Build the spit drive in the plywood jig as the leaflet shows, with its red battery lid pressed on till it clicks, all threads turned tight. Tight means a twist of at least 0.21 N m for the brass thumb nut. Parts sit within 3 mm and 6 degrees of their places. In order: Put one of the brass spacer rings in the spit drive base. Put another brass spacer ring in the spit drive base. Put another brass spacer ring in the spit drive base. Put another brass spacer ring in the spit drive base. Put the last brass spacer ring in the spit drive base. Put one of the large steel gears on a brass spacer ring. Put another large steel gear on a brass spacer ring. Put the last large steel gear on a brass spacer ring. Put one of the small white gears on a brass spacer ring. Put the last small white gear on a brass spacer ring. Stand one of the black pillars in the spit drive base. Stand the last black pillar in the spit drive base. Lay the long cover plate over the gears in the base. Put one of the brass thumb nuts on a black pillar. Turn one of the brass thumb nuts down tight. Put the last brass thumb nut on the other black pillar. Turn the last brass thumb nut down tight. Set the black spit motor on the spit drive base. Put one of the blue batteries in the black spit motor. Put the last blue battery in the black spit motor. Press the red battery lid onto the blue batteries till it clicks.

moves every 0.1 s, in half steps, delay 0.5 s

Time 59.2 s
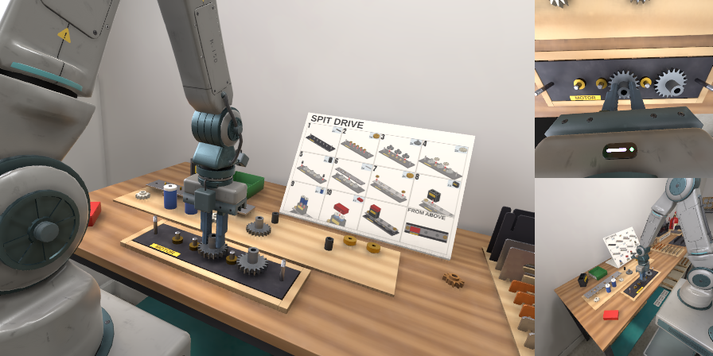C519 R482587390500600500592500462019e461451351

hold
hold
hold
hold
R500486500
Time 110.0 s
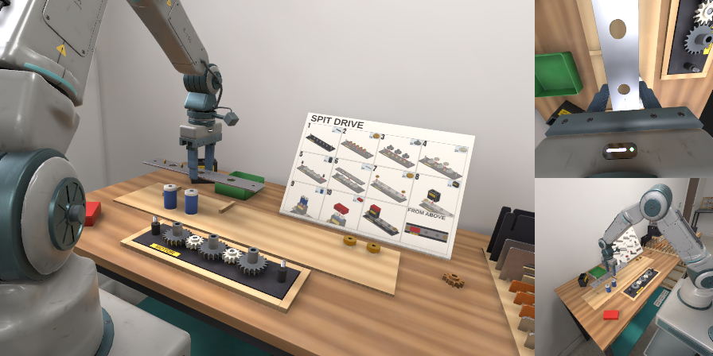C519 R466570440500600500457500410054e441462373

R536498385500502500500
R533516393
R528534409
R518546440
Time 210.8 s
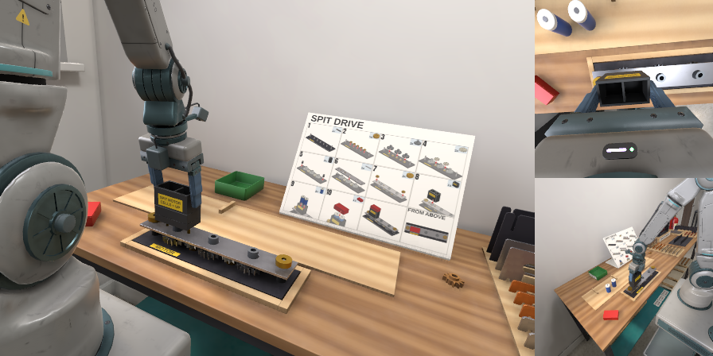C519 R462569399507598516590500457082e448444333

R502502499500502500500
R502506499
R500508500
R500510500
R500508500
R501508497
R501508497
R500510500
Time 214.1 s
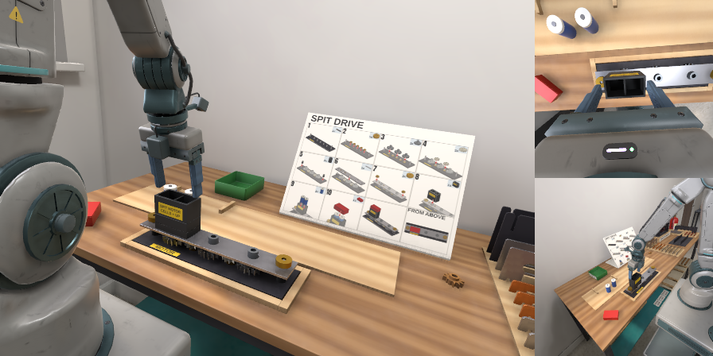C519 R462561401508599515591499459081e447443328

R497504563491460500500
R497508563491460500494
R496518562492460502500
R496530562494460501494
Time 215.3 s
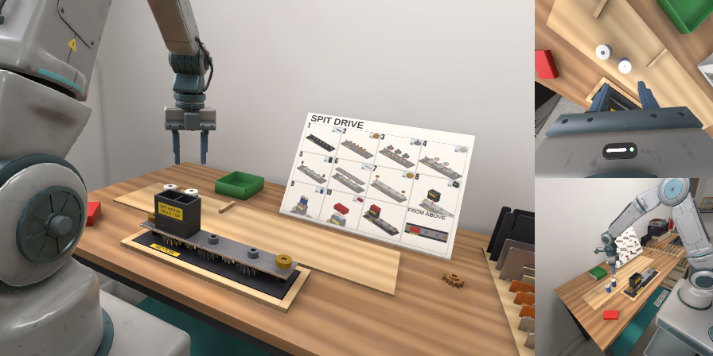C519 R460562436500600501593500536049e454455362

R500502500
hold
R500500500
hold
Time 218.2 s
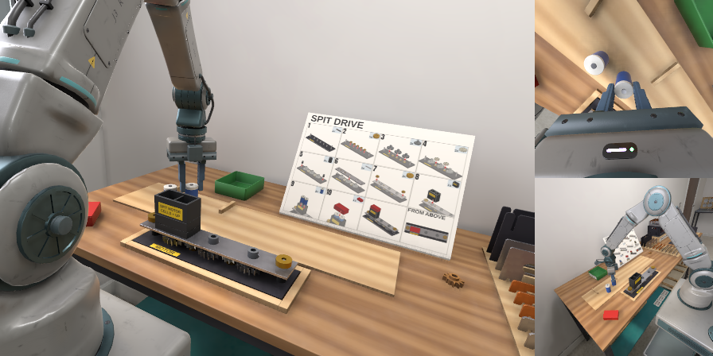C519 R460577439500600500591500541032e455461371

R494466427499462498500
R496484427497462499500
R494492427498462501500
R496498427498462501500
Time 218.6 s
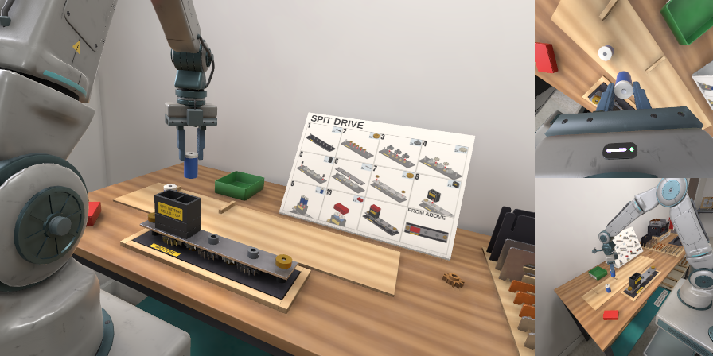C519 R460556436500600500589500545032e454454359

R496500427500460500500
R495504429500462500500
R496512436500466500500
R498524454499476498500
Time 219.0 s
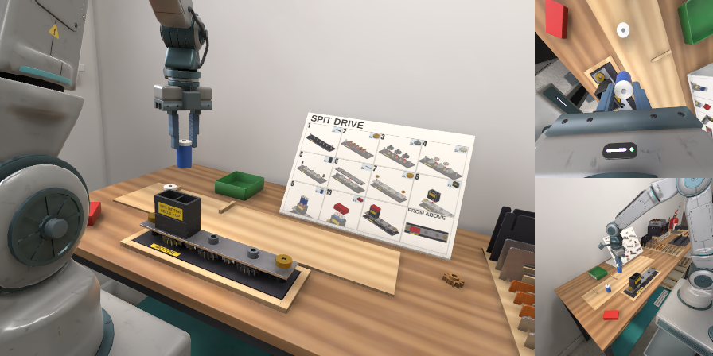C519 R459547422500600500575499566032e452447344

R499530474497486499500
R500526491498494501500
R501518497
R502508499
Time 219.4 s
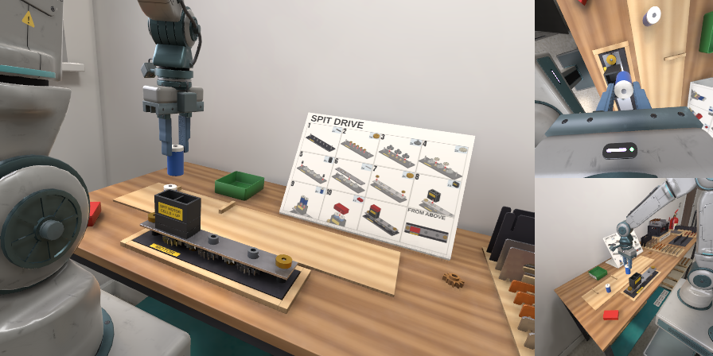C519 R458547408500600501554500584032e449444332

R499504498
hold
R500500500
hold
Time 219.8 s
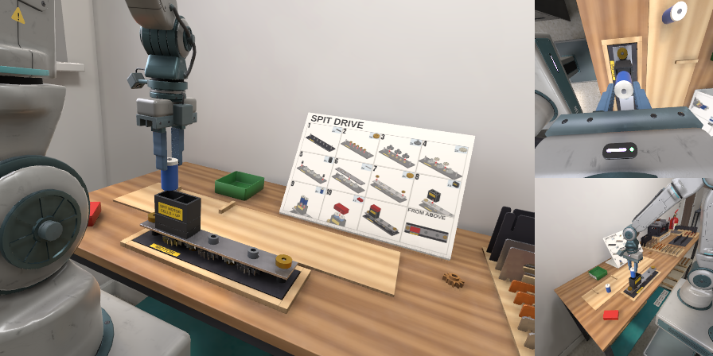C519 R457553401500600500544500590032e448443329

hold
hold
R500500500
R500502500
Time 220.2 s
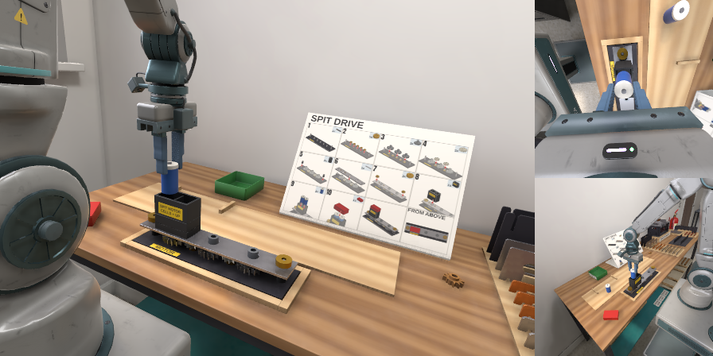C519 R457554401500600500544500590032e449443330

R501504502
R500508500
R500510500
R500512500
R500510500
R500510500
R500510500
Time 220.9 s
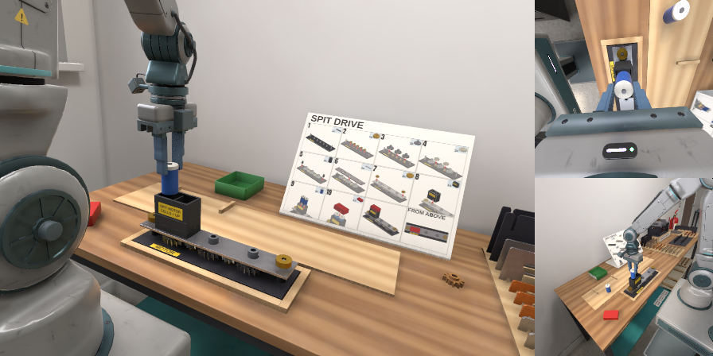C519 R457554401500600500544500590032e449444331

R500512500
R500512500
R500512500
R502512499
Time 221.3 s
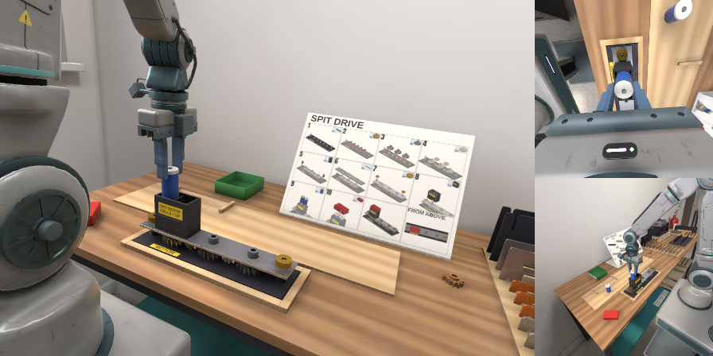C519 R457557401500600500544500590032e449444332

R501512497
R499510498
R500510500
R501510502
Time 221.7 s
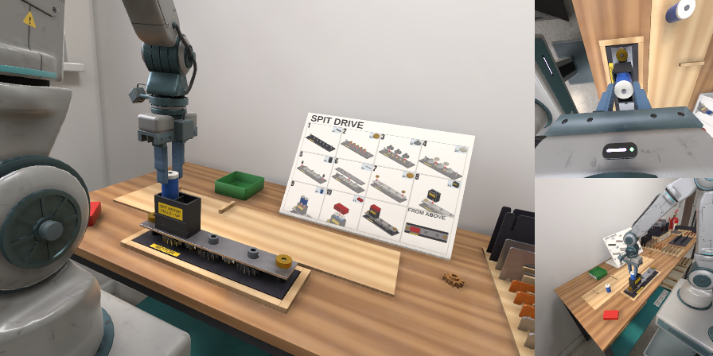C519 R457559401500600500544500590032e450444334

R500512500
R500512500
R500512500
R500510500
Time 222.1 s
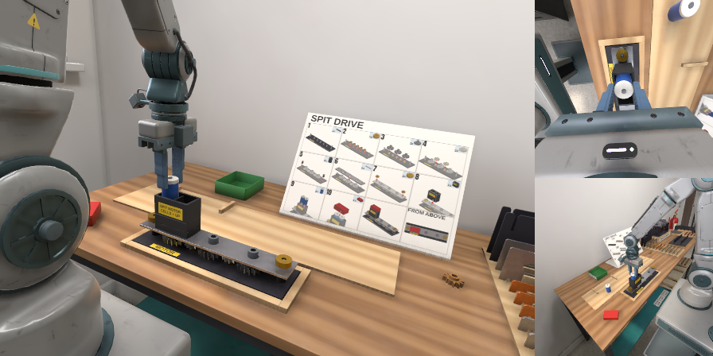C519 R457562401500600500544500590032e450445335

hold
hold
R499502498500500500510
R500502500500500500509
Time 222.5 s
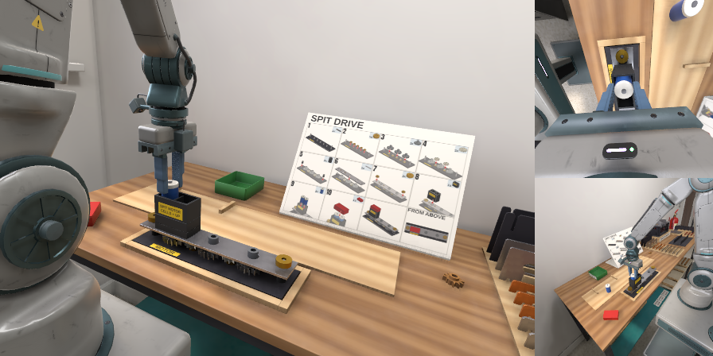C519 R457564401500600500544500590032e451445337

R500502500
hold
hold
hold
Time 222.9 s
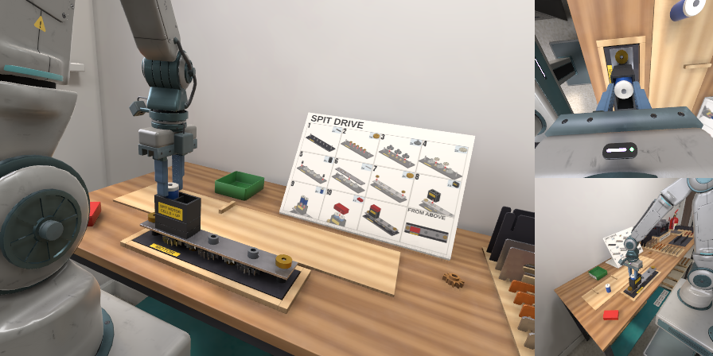C519 R457565401500600500544500590032e451445338

R500484500
R499462503
R495434518
R491418537500500500503
R482428569
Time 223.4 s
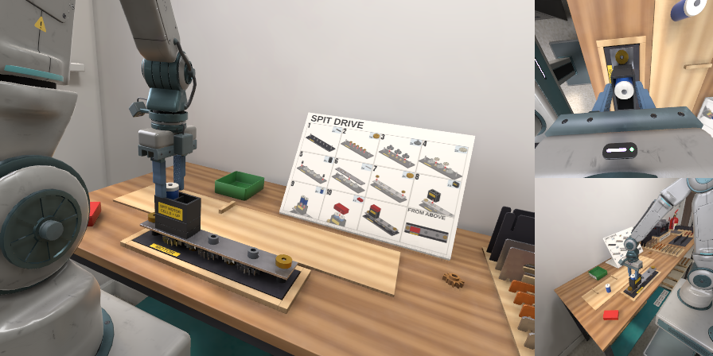C519 R457566401500600500544500590041e451445338

R471452593500500500505
R466480609
R466500614500500500507
R466522609500500500500
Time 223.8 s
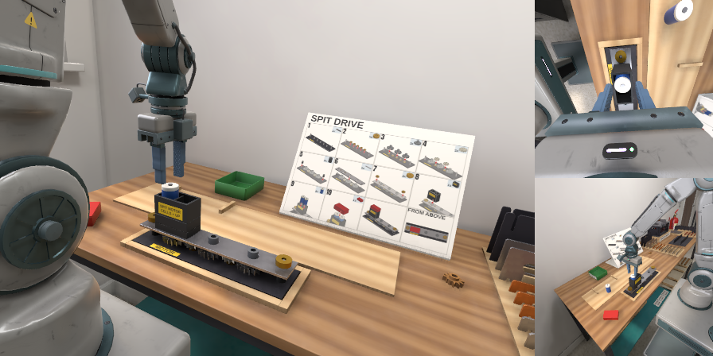C519 R457557403500600500544500590041e450444334

R469542603
R475570583
R482592560
R491596533
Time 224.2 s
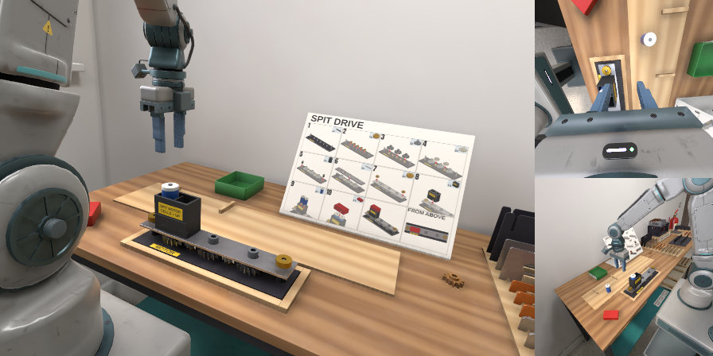C519 R451548422500600500544500590048e451446342

R496586515
R501562502
R499538498
R500518500
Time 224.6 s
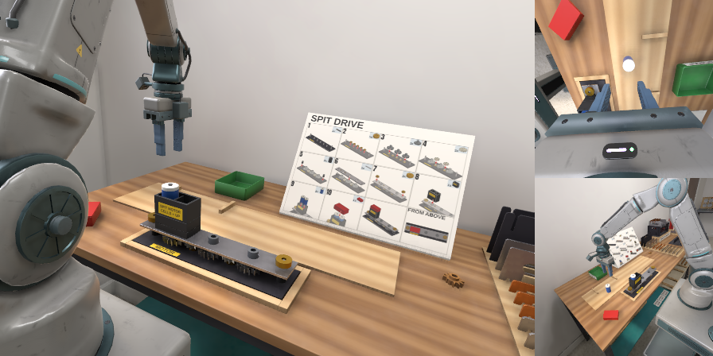C519 R446558440500600499544501590048e453455362

R500508500
R502504499
hold
hold
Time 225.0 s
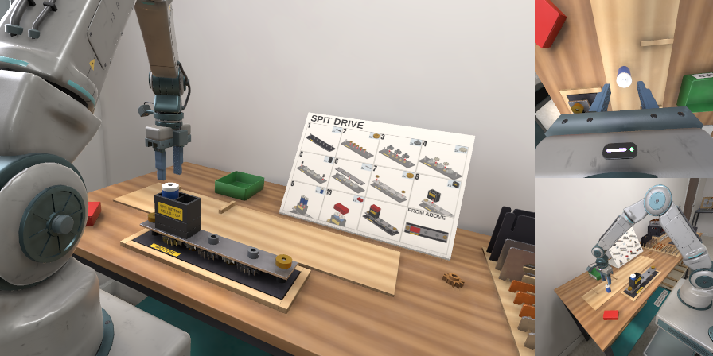C519 R445574444500600500544500590048e453462372

hold
R500506500
R500514500
R502528499
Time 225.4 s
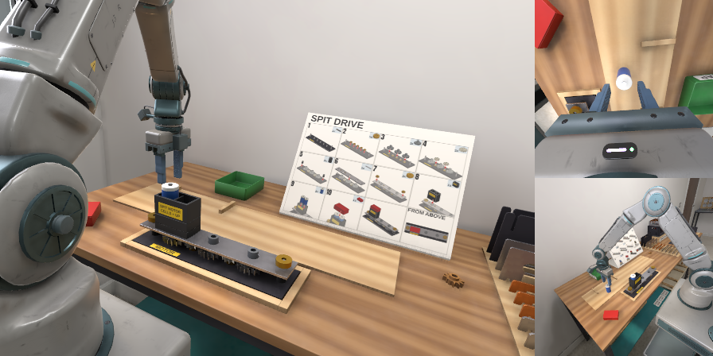C519 R445575444500600500544500590048e453463374

R500534500e494514516
R500532500e493512514
R500522500
R502512499
hold
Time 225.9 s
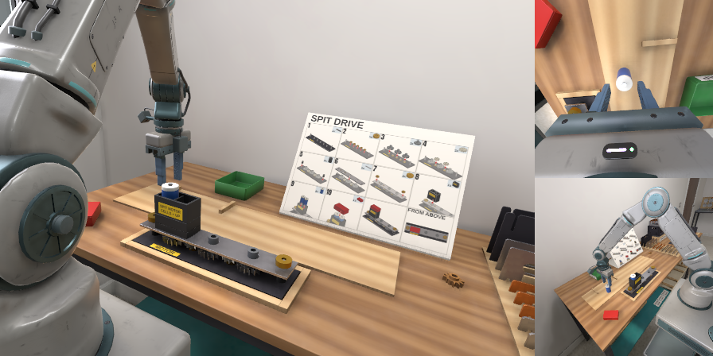C519 R445577444500600500544500590048e453464374

hold
R500498500500500500475
hold
hold
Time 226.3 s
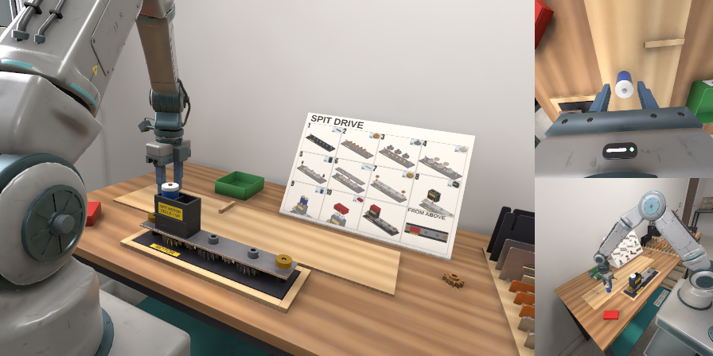C519 R445583444500600500544500590048e453466377

hold
hold
hold
R500484500
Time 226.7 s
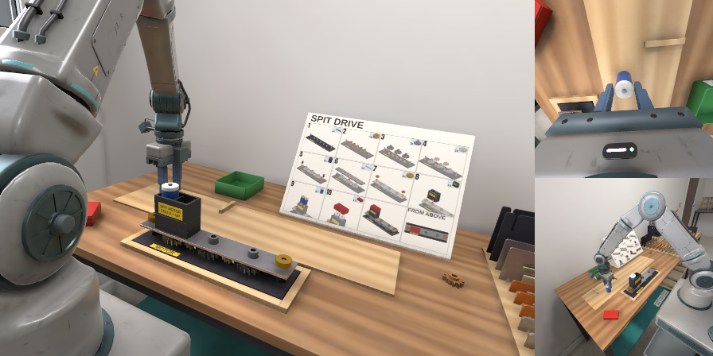C519 R445583444500600500544500590032e453466377

R500464500
R500432500
R501406497
R502388495
R507386486
R514394469
R523402451
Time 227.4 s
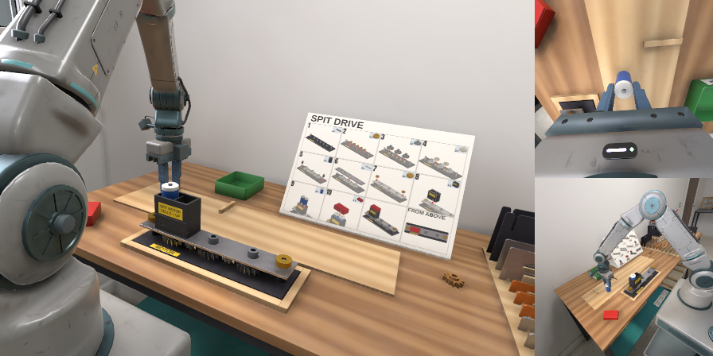C519 R445580444500600500544500590032e453465376

R533422429
R540444412
R546470401
R548484395
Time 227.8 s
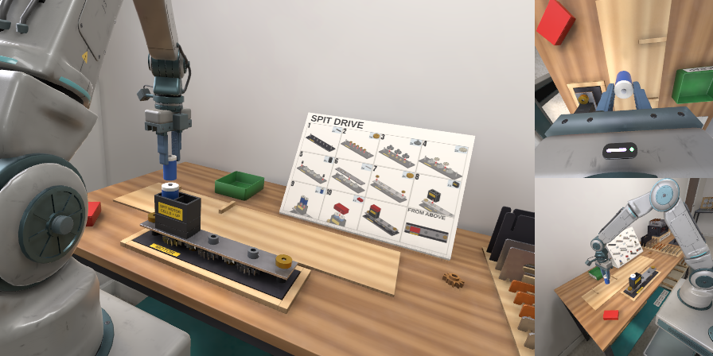C519 R445560442500600500544500590032e452457366

R549496393
R548502395
R545520403
R538538418
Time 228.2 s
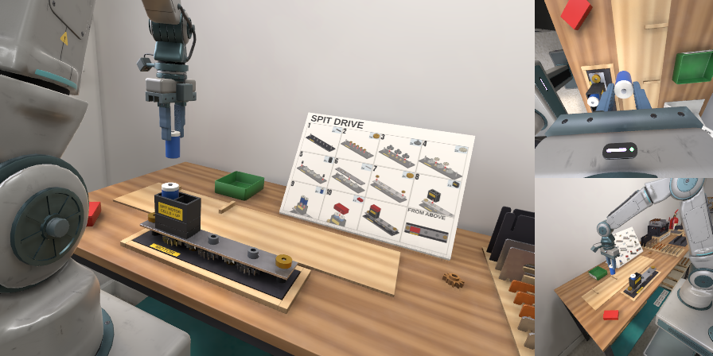C519 R451544430500600501544500590032e452449349

R523550447
R512548474
R504534494
R502520499
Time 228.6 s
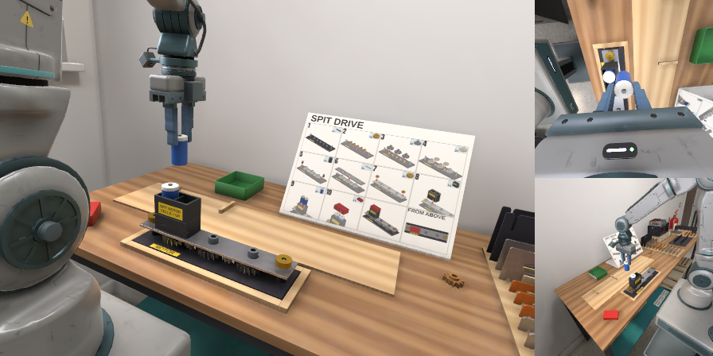C519 R461542409500600501544500590032e449444330

R500508500
hold
R498502501
hold
